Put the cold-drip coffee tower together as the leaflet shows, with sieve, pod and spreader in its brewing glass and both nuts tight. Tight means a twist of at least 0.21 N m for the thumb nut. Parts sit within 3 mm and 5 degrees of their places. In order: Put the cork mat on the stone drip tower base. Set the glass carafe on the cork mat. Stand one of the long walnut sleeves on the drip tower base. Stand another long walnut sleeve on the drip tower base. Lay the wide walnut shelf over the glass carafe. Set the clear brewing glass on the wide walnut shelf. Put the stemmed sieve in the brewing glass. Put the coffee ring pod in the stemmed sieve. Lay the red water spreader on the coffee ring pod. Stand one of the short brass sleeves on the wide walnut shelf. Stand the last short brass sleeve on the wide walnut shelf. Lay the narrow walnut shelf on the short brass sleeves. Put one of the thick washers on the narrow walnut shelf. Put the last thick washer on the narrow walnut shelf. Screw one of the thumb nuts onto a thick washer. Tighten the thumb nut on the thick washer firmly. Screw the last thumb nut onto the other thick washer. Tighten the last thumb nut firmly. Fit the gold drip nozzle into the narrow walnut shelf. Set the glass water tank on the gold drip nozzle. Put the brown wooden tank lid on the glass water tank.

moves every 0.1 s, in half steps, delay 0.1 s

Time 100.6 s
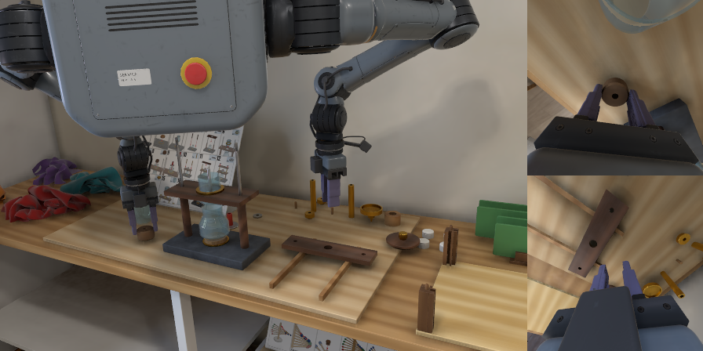C519 R534618538500600499475501597028e594511516 L408640563500600500596500527046e355522545

L510418481e483446498
L515406466
L520402454
L523400448
L525400447
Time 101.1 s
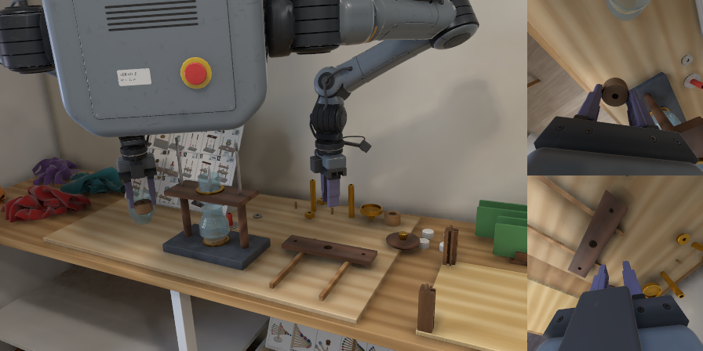C519 R534618538499600499475501597028e594511516 L412616555500600500596499527046e350509544

L532402447e509446504
L541408447e526444513
L558420448e552448526
L575430450
L591442462e603442538
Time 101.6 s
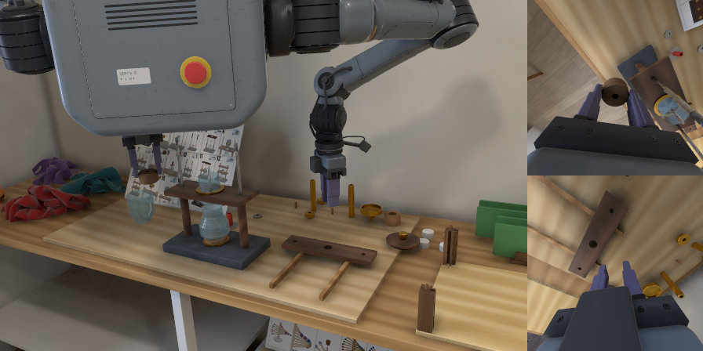C519 R534618538499600499475501597028e594511516 L424591540500600500596500527046e355494546

L600452477e614438534
L602464492e607460526
L594474503e589482518
L572482505e566490510
L547488505
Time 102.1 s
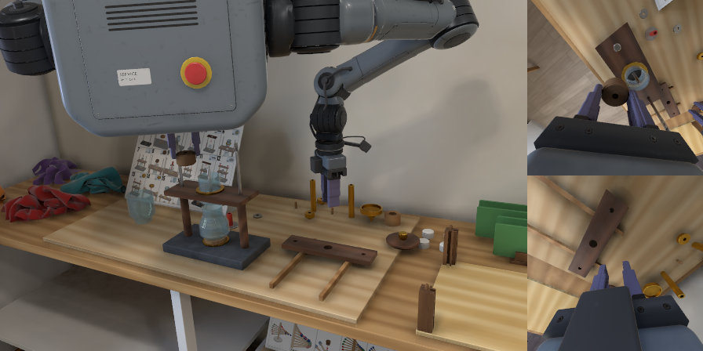C519 R534618538500600499475501597028e594511516 L447581536500600500596500527046e382482554

L523496503
hold
L500500500
hold
L501500502
L510506510
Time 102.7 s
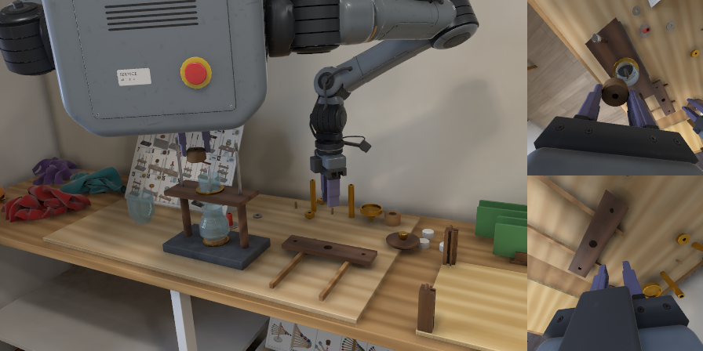C519 R534618538500600499475501597028e594511516 L454579537500600500596500527046e388482555

L521514520
L526520524
L522522522
L512522514
L505524504
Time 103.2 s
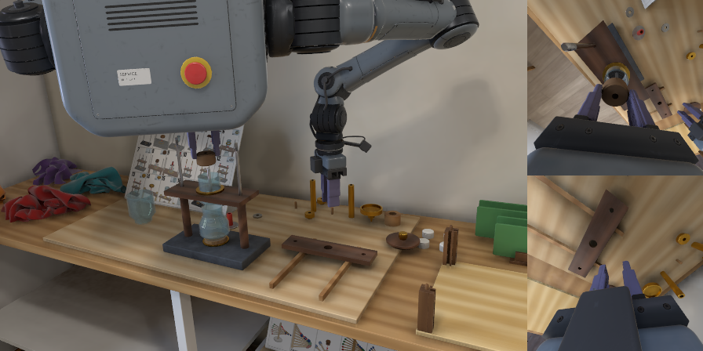C519 R534618538500600499475501597028e594511516 L459584542500600500596500527046e393485556

L500522500
L500518500
L500528500
L500540500
L500538500
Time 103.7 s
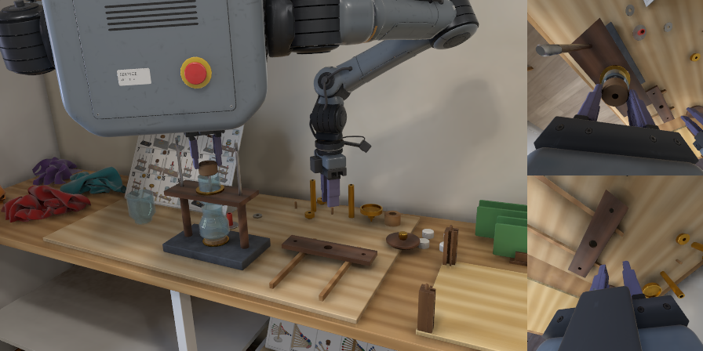C519 R534618538500600499475501597028e594511516 L459591542500600500596500527046e394489557

L500526500
L500512500
L500504500
L500500500
hold
L500500500500500500510
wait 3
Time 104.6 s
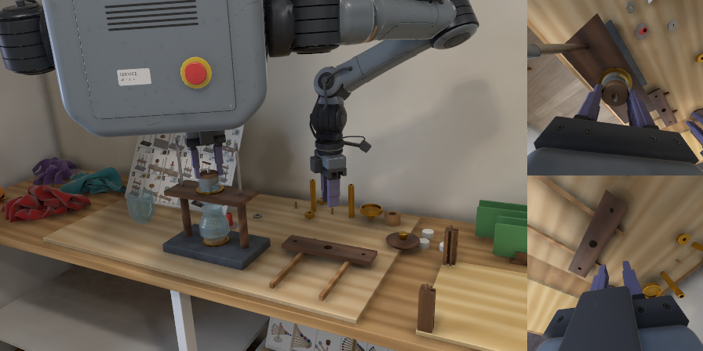C519 R534618538500600499475501597028e594511516 L459596542500600500596500527046e395493558

hold
hold
R498500501500500500506 L500496500
R486502508 L500482500
R471506517 L496466500
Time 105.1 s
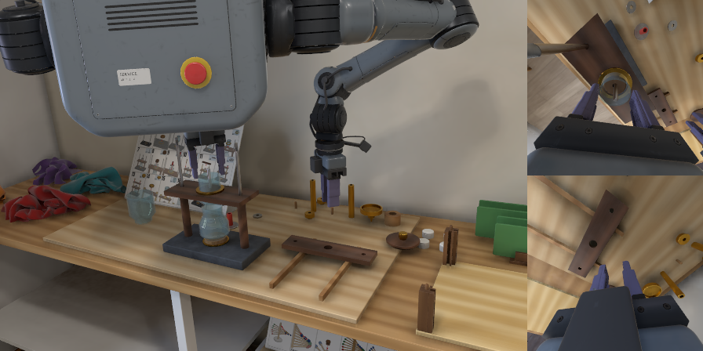C519 R534618538500600499475501597028e594511516 L459596542500600500596500527056e395493558

R446508531 L480460498e475466493
R426512540 L465462495e460464491
R411514549 L442478492
R404514553502498499500 L425498490
R401516552 L405512488
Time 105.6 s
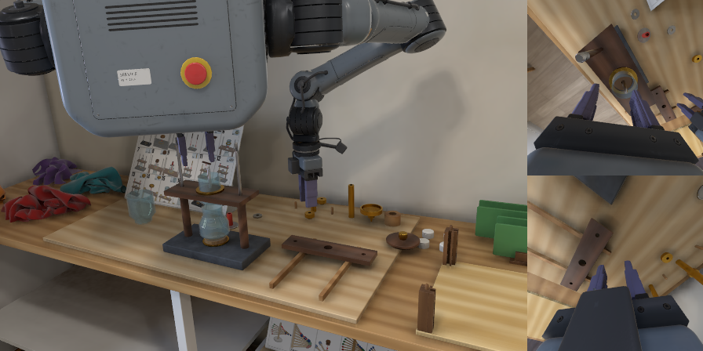C519 R518621547500600499475501597034e580515533 L452587541500600500596500527056e387486556

R401516552e402514566 L389518488
R402514554 L382524496
R402514554 L385528509
R402516554 L389534520e393518442
R402514554500498500500 L392540532e404518438
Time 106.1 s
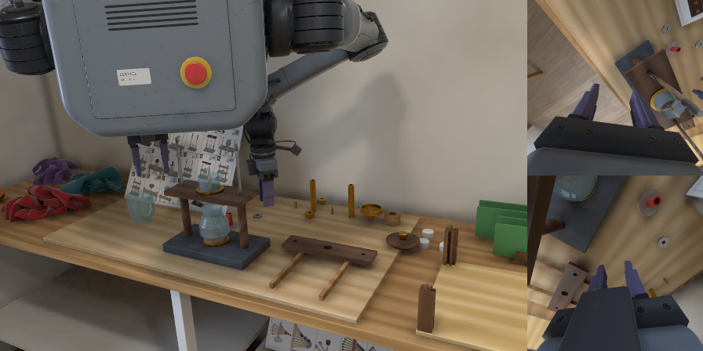C519 R494625561500600499474501597034e554520550 L425591540500600500596500527056e357490547

R409514550 L395544542e408532433
R420512546 L399546544e420548433
R441508534503500501500 L400546546
R462506522 L400544546e447542440
R483504510 L399544544
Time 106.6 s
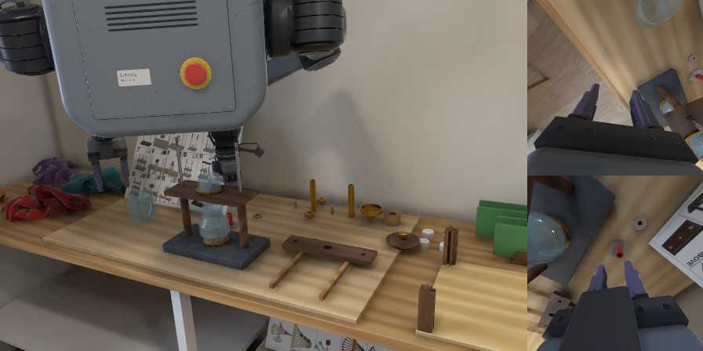C519 R468628575500600499473501596034e529524556 L393604551500600499596500527056e333499529

L398544540
Re500500500 L403540535e471526454
L409534530
L428524519
L454514513
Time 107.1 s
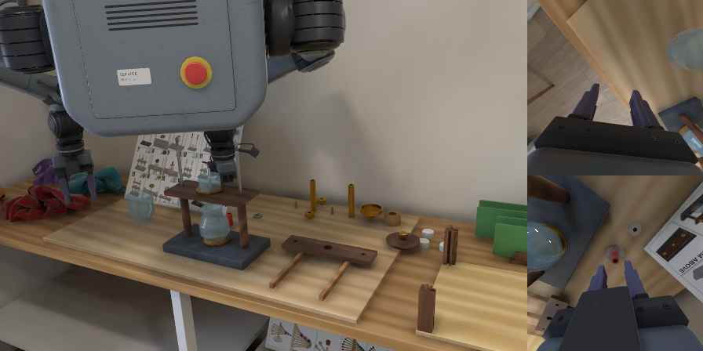C519 R466629576500600500473500596034e527524556 L368615561500600499596500527056e324507516

L480506505
L494502501
hold
hold
R500510500
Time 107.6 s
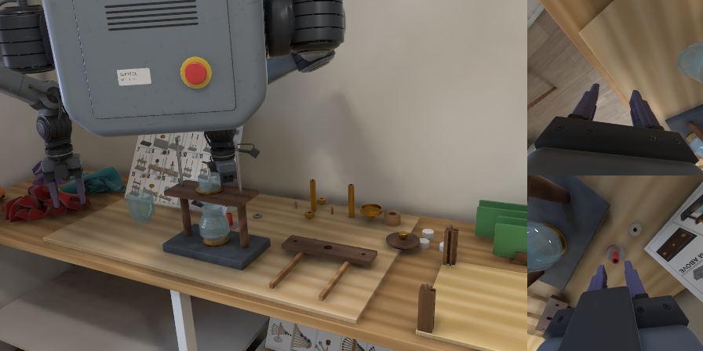C519 R466629576500600500473500596034e527524556 L359618564500600500596500527056e323508514

R498524501
R498540501
R500546500
R500540500
R500528500
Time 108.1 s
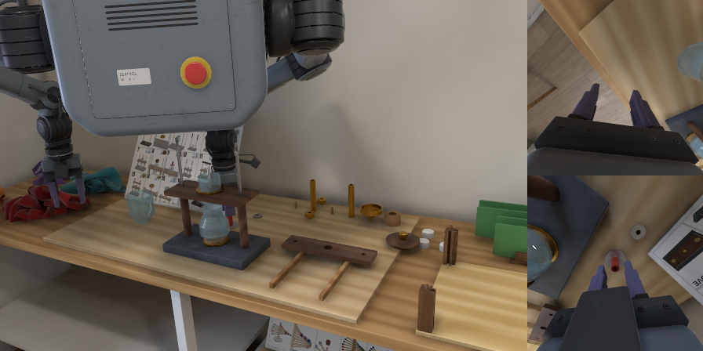C519 R466638577500600500474500596034e524529554 L359618563500600500596500527056e323508514

R500516500
hold
hold
R501500502500500500466
hold
R500500500
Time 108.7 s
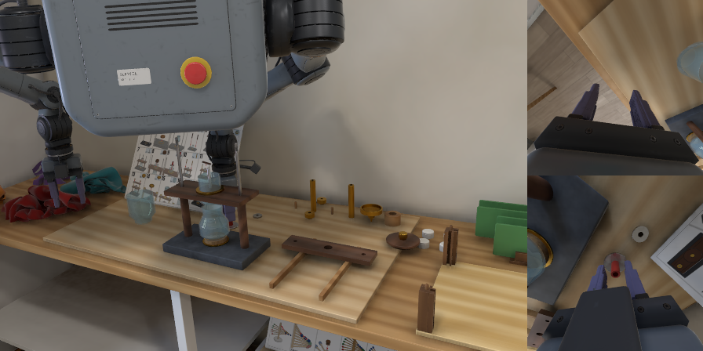C519 R466641577500600500473500596034e523531554 L359618564500600500596500527056e323508514

hold
hold
hold
hold
hold
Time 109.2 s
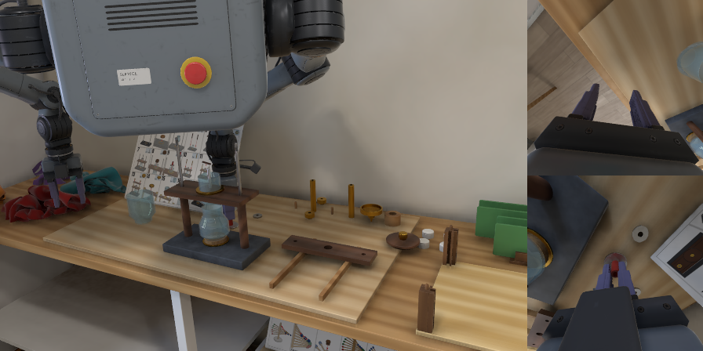C519 R466641577500600500473500596015e523531554 L359618564500600500596500527056e323508514

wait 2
R500482500
R499460498e508472509
R499432494e514454513
R496408486
R493394476
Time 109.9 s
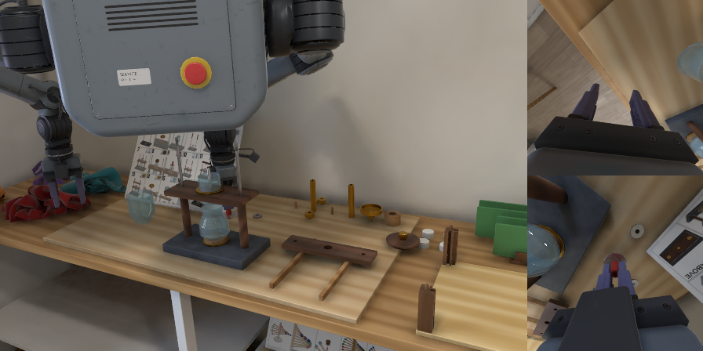C519 R465629576500600500473500596015e525526555 L359617564500600500596500527056e323508514

R491388468e515438510
R488386463e503414510 L500500500
R486386460e494388506 Le500496504
R486390455e487380498
R485394446e482388489
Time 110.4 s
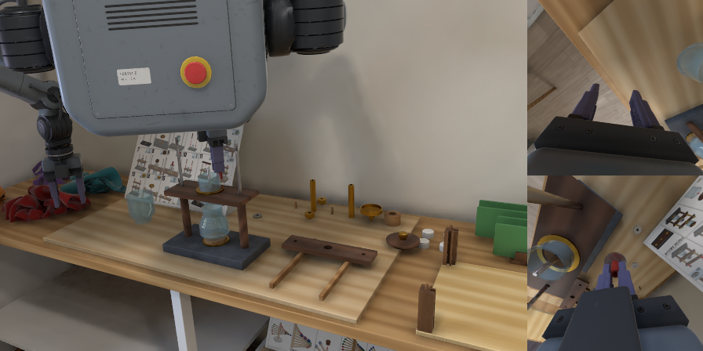C519 R463602568500600501473499596015e529504558 L359618564500600500596500527056e323507515

R480406438e485406486 Le499504494
R480426433497500499500e486438487
R483450443e486464492
R487470461e484472493
R493486481e490480494
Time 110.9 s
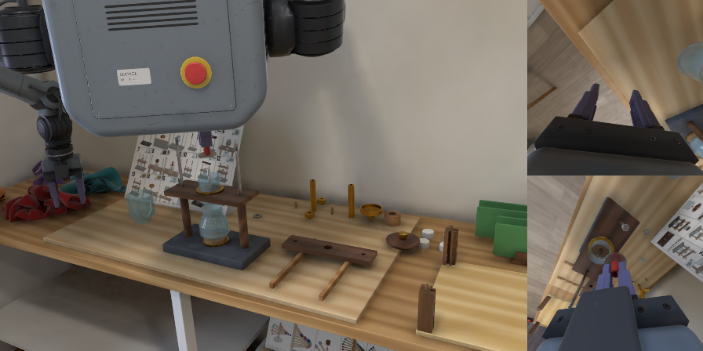C519 R458578551500600500473500596015e526482555 L359618564500600500596500527056e323508514

hold
R499500498
hold
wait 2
R503506489
R507514475
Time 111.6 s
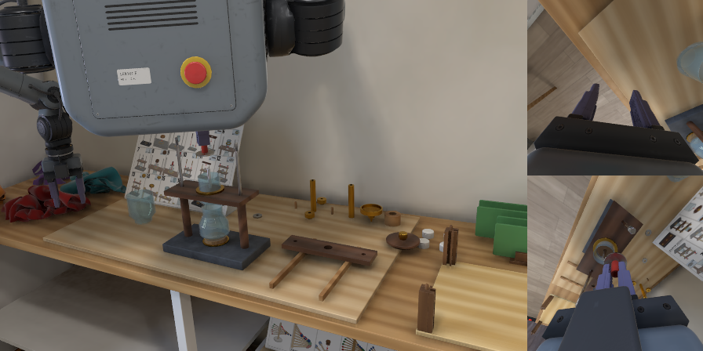C519 R457577549500600500473500596015e525480554 L359618564500600500596500527056e323508514

R509518467
R510518469
R507522480
R502524492
R501520497
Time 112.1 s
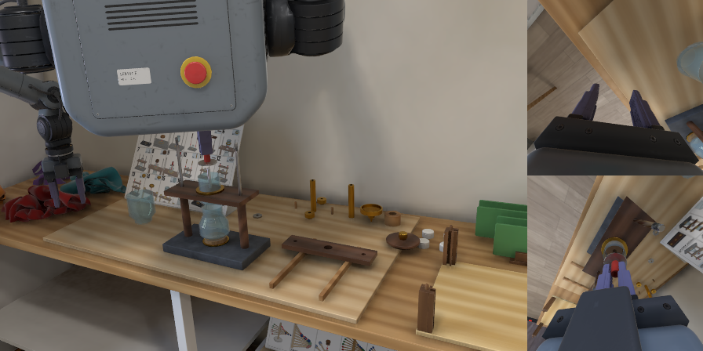C519 R459582542500600500473500596015e525483555 L360618564500600500596500527056e323508514

R500516500
R500522500
R500530500
R500542500
R501548502
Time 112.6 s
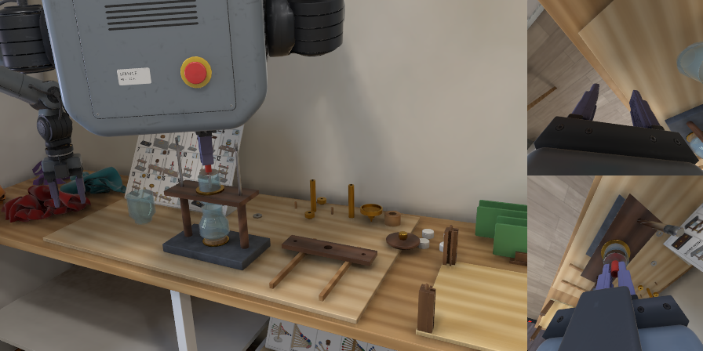C519 R459589542500600500473500596015e523487556 L359618564500600500596500527056e323508514

R500538500e493520504
R500524500
hold
R500502500
hold
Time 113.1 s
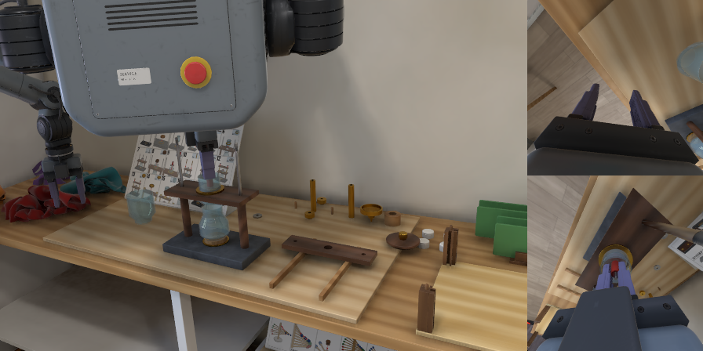C519 R459597542500600500473500596015e522493557 L359618564500600500596500527056e323508514

hold
R500500500500500500510
R500500500500500500504
R500490500
R500472500
R501454502
R505442504
R517452513
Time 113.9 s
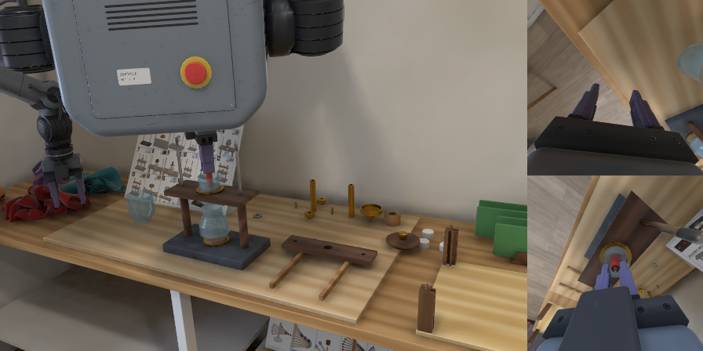C519 R459591542500600500473500596019e523489556 L359618564500600500596500527056e323508514

R534476527
R551504540500500500516e556494493
R568524553e567504492
R580534563e577514490
R588540569e575520487
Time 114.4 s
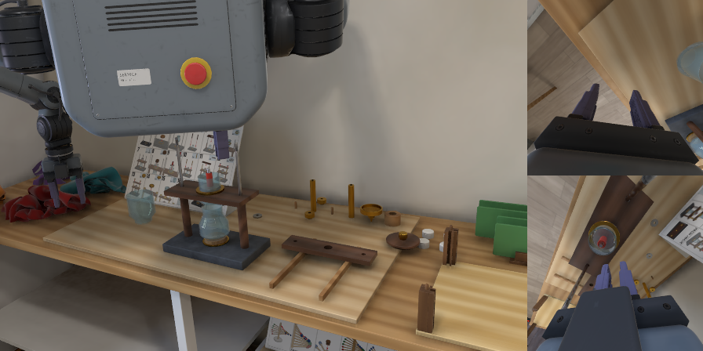C519 R468587549500600500473500596019e536485554 L359618564500600500596500527056e323508514

R592544572500500500500e573520483
R592544572e563518482
R592542572
R592542572
R592542572
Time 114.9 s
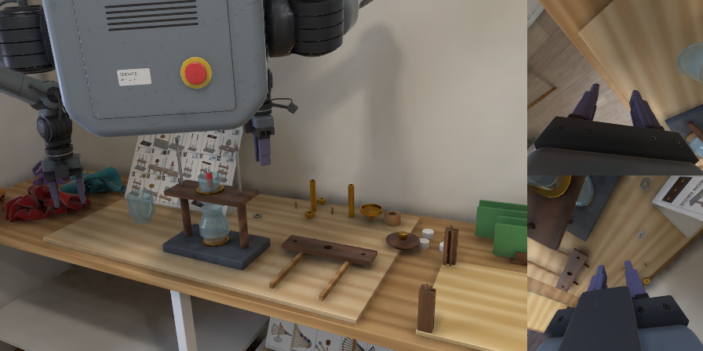C519 R496599570500600499473501596035e555491550 L359618564500600500596500527056e323508514

R592542572
R589540571e534538487
R585538567
R570532554
R548522539e510526497
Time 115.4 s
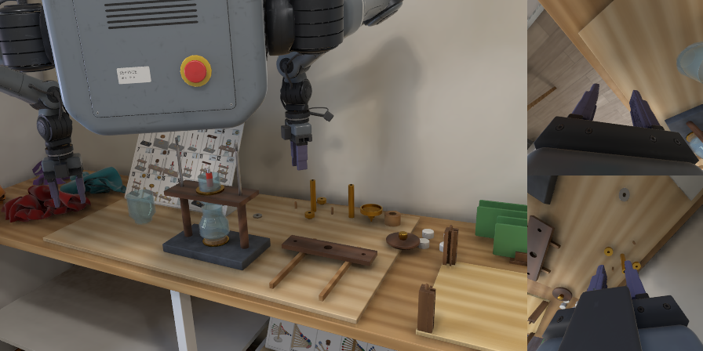C519 R521611589500600499473501596035e564499546 L360618564500600500596500527056e323507514

R527514523e510526497
R511506507
hold
hold
hold
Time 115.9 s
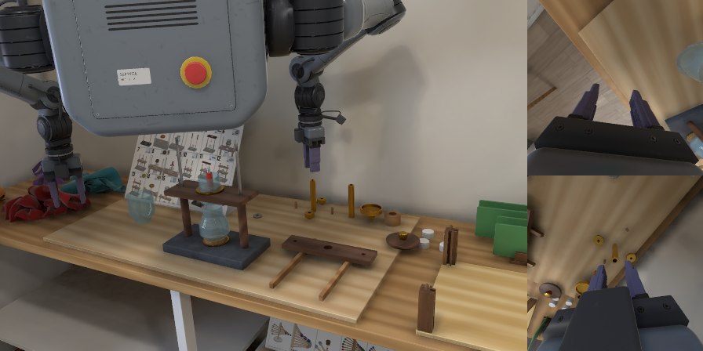C519 R528614595500600499473501596035e565504545 L359618564500600500596500527056e323508514

R500516500
R500532500
R499548498
R498556501
R500552500
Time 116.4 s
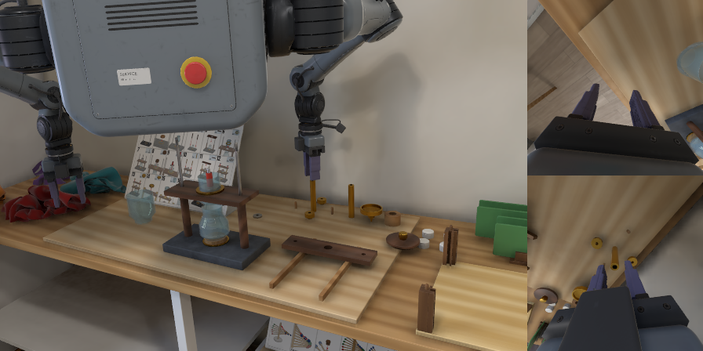C519 R528620595500600499473501596035e563508546 L359618564500600500596500527056e323508514

R500538500
R500520500
hold
hold
R500500500500500500465
hold
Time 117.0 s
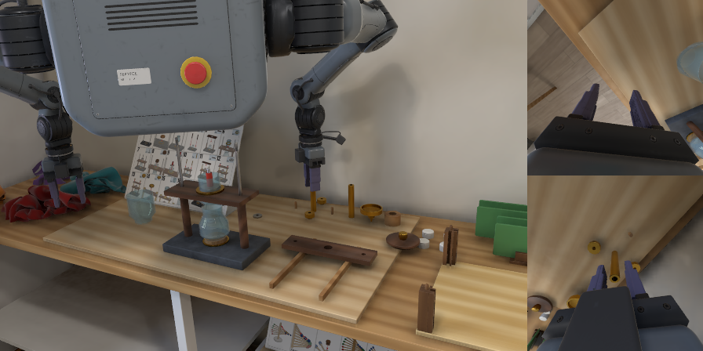C519 R528629595500600499473501596035e561513547 L359618564500600500596500527056e323508514

R500502500
hold
hold
hold
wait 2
R500482500
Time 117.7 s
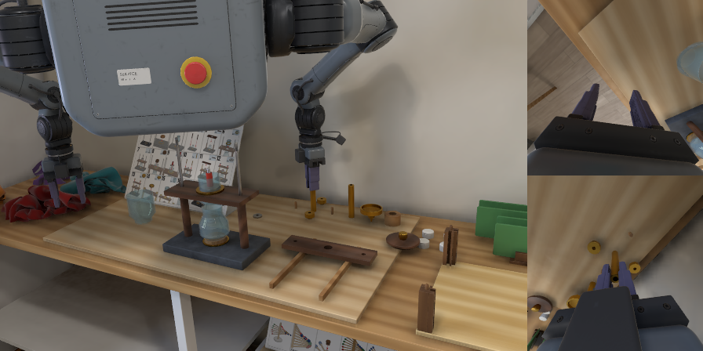C519 R528629595500600499473501596016e561514547 L359618564500600500596500527056e323508514

R500462500
R500442500e515460494
R494432497e515456494
R479430491e511458496
R461434481e505464497
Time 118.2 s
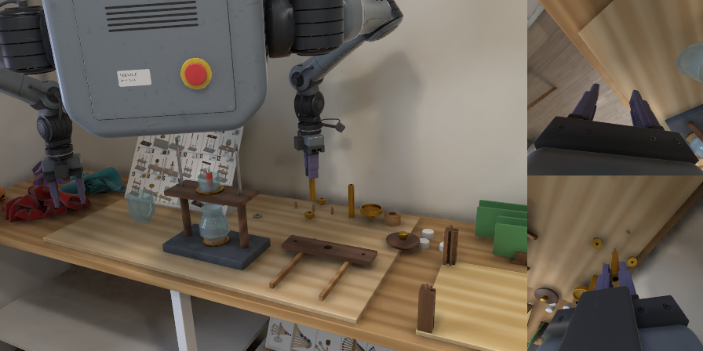C519 R527618595500600500473500596016e564506546 L359618564500600500596500527056e323508514

R440436472e497464502
R424438465e483464507
R413436460
R409434458
R407432459
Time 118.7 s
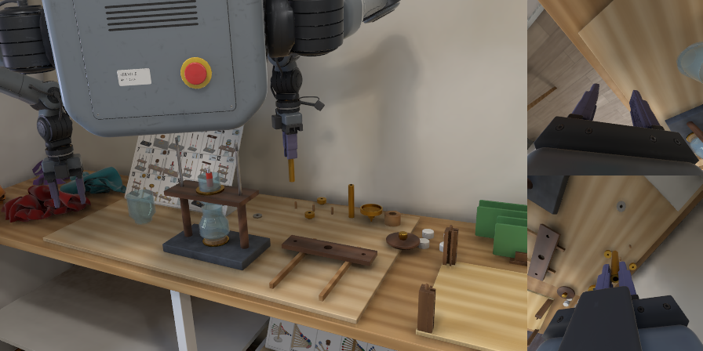C519 R513602588500600500473500596016e562497547 L359618564500600500596500527056e323508514

R407432459
R409432458e448452514
R409432458e439436510
R409432458e431442508
R409432458e428436500
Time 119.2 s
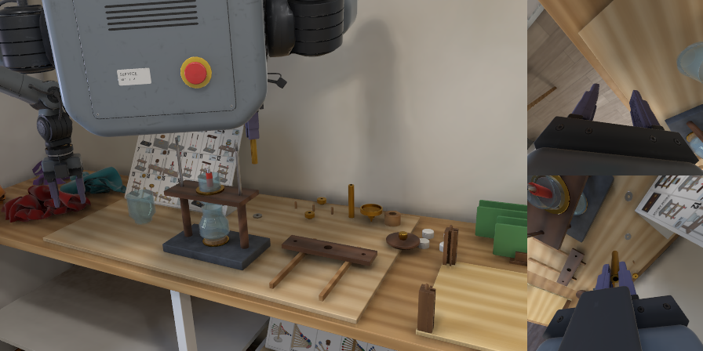C519 R484581575500600500473500596016e548484551 L359618564500600500596500527056e323508514

R409432458e428438495
R409432458e428452495
R409432458e425446486
R409432458e423442478
R414436459e428456479
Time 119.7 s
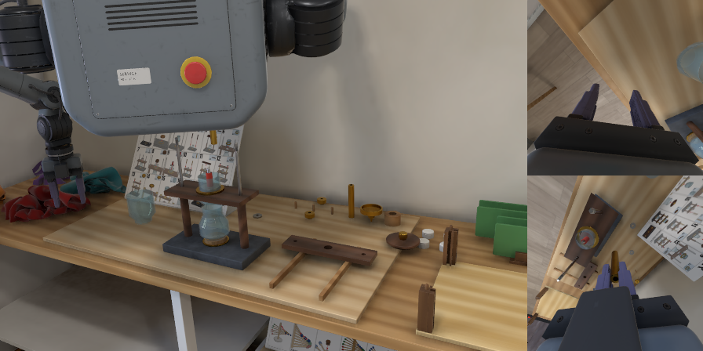C519 R459562564500600500473500596016e528468549 L359618564500600500596500527056e323508514

R422442464e436470481
R441456474e452478484
R462472482e467478482
R482486492500498500500e484484488
Re495494496
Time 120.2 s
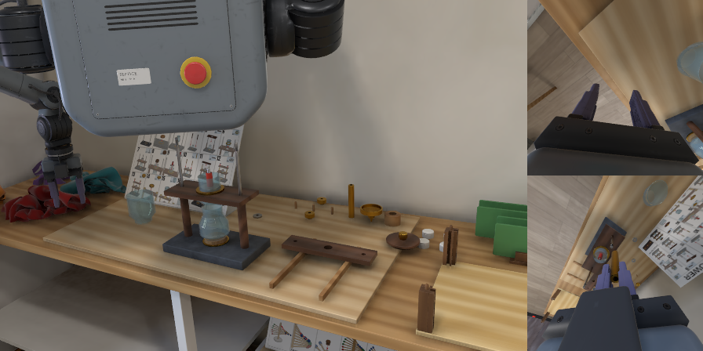C519 R441548555500600500473500596016e512459544 L359618564500600500596500527056e323508514

hold
hold
R499514494501500502500
R498526489
R498532489
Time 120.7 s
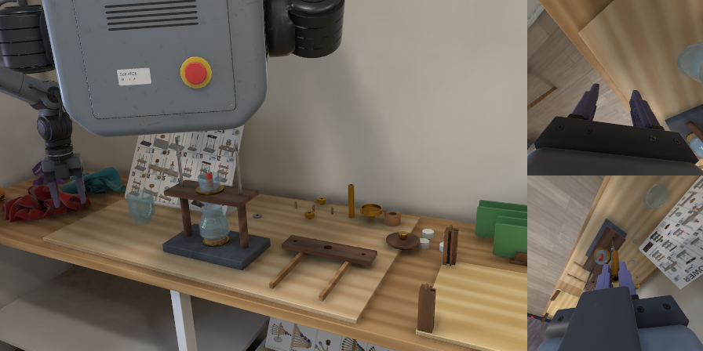C519 R440550554500600500473500596016e511459544 L359618564500600500596500527056e323508514

R500530496
R501524497
R500514500
R500506500
R500502500
